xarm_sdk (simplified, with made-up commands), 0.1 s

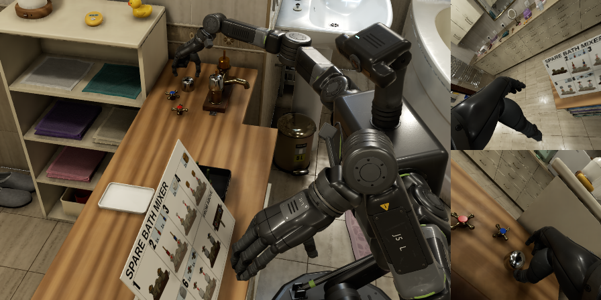R 435 -746 865, 0 0 -100, 98 -18 0, 42, tips 15 8 125, 15 85 125, 6 44 74, -10 40 66, -22 39 59. L 407 392 1215, 0 0 -100, -100 0 0, 96, tips 15 12 123, 21 -106 124, 4 -106 125, -13 -107 122, -28 -104 102. Base. Camera 579 870 1838, -14 -76 -64, -99 16 2
right.set_servo_cartesian([434.7, -746.2, 865.4, 180.0, 0.0, 79.4])
right.set_gripper_position(373)
right.move_thumb(15.3, 7.5, 124.6)
right.move_index(14.8, 85.4, 125.5)
right.move_middle(6.2, 44.0, 73.6)
right.move_ring(-10.1, 40.4, 65.7)
right.move_little(-21.7, 39.4, 59.3)
left.set_servo_cartesian([406.7, 392.4, 1214.7, -180.0, 0.0, -90.0])
left.set_gripper_position(850)
left.move_thumb(15.0, 12.0, 123.1)
left.move_index(21.1, -105.7, 124.2)
left.move_middle(4.0, -106.2, 125.3)
left.move_ring(-12.6, -106.9, 121.5)
left.move_little(-28.2, -104.4, 102.2)
base.move(0.0, 0.0, 0.0)

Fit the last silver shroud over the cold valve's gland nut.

right.set_servo_cartesian([433.6, -745.7, 862.9, 180.0, 0.0, 79.4])
right.set_gripper_position(337)
right.move_thumb(15.3, 11.5, 124.6)
right.move_index(14.8, 81.4, 125.5)
right.move_middle(6.2, 44.0, 73.7)
right.move_ring(-10.2, 40.3, 65.3)
right.move_little(-21.4, 39.4, 59.0)
left.set_servo_cartesian([406.6, 392.5, 1214.7, -180.0, 0.0, -90.0])
